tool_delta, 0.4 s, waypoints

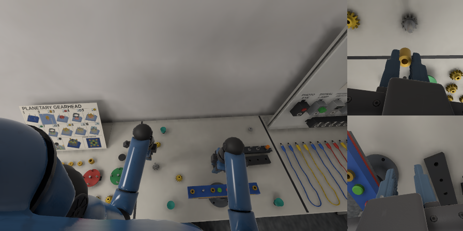R 207 779 283, -12 99 -1, 13 3 99, 30. L -126 766 340, 0 100 0, -14 0 -99, 19. Base. Camera 908, 0 78 62, 100 0 0

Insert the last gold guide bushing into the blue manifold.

R494561509496487513500 L500500500500500500490 B500500500
